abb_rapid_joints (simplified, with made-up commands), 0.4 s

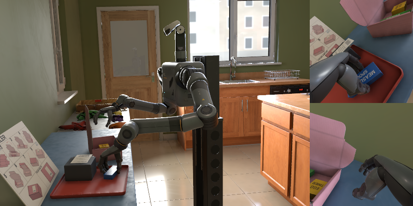R joints -18 28 -10 133 15 -47 36, 506 -222 930, 36 37 -86, 93 -12 34, 52, tips 17 12 124, 27 81 125, 6 81 125, -16 81 121. L joints 5 59 -22 107 61 -49 -8, 535 311 825, -1 0 -100, -83 55 0, 39, tips 17 -15 124, 26 -70 125, 6 -70 125, -14 -68 121. Torso joints 679. Base. Camera 720 1641 1351, -29 -94 -16, -95 30 -4
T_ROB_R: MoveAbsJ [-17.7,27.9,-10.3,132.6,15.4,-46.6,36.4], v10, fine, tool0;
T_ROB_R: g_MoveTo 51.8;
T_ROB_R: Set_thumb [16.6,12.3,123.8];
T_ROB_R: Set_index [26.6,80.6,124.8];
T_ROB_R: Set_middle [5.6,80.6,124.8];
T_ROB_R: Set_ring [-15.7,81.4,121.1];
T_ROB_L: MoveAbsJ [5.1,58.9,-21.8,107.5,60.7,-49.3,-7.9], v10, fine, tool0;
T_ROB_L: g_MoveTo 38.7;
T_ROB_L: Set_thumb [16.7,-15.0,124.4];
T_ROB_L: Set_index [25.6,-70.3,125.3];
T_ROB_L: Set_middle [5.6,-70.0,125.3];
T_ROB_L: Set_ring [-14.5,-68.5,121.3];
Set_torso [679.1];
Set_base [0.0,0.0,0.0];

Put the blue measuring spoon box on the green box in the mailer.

T_ROB_R: MoveAbsJ [-17.8,27.9,-10.3,132.7,15.4,-46.6,36.3], v10, fine, tool0;
T_ROB_R: g_MoveTo 51.4;
T_ROB_R: Set_thumb [16.7,12.4,123.8];
T_ROB_R: Set_index [26.4,80.0,124.8];
T_ROB_R: Set_middle [5.6,80.2,124.9];
T_ROB_R: Set_ring [-16.1,81.2,121.1];
T_ROB_L: MoveAbsJ [5.0,60.7,-20.0,110.2,61.7,-51.3,-6.3], v60, fine, tool0;
T_ROB_L: g_MoveTo 22.0;
T_ROB_L: Set_thumb [18.1,-36.7,119.6];
T_ROB_L: Set_index [24.6,-57.5,121.8];
T_ROB_L: Set_middle [5.6,-62.0,122.5];
T_ROB_L: Set_ring [-14.6,-65.3,120.1];
